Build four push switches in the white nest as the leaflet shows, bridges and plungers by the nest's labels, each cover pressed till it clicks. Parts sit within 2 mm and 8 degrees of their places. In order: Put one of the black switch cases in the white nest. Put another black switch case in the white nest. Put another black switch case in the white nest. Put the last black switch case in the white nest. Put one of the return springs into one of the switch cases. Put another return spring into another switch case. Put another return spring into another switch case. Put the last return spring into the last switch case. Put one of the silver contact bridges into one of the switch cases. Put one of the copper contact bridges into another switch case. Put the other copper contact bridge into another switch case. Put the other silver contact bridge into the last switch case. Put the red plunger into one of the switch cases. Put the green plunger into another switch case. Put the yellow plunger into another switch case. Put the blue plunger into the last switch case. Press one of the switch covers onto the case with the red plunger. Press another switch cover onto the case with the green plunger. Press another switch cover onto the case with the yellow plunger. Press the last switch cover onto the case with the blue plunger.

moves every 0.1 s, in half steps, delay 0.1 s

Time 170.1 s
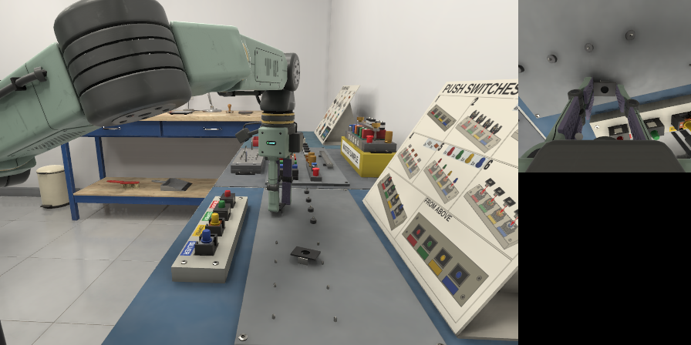C515 R512557409500600500467500406037e473497327

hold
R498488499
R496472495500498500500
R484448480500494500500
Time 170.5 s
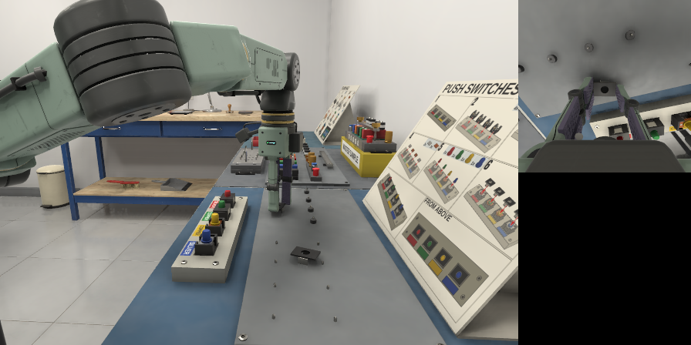C515 R511557409500600500467500406037e473497327

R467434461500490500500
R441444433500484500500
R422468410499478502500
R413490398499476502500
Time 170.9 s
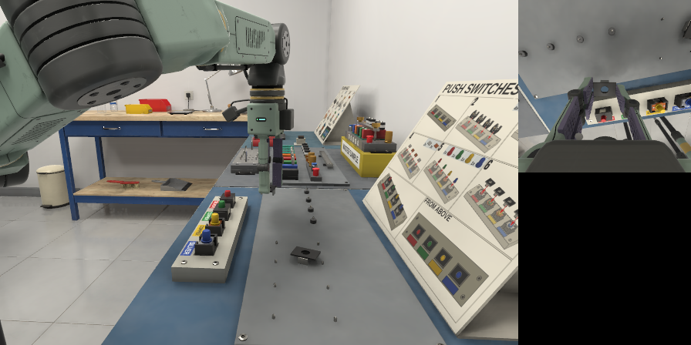C515 R505544401501600500474500403038e466492320

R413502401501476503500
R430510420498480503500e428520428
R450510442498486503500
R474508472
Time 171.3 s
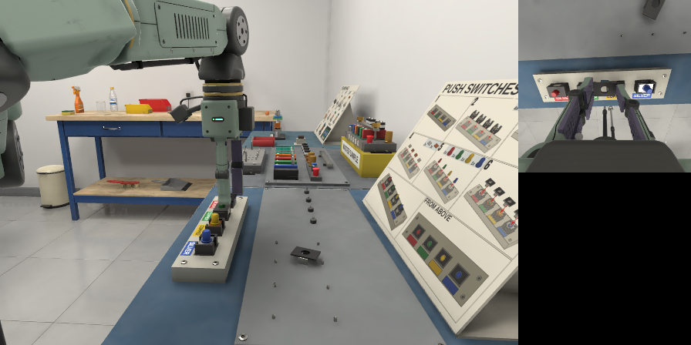C515 R488544382501600501490501400037e449496300

R491506488499496502500
hold
hold
hold
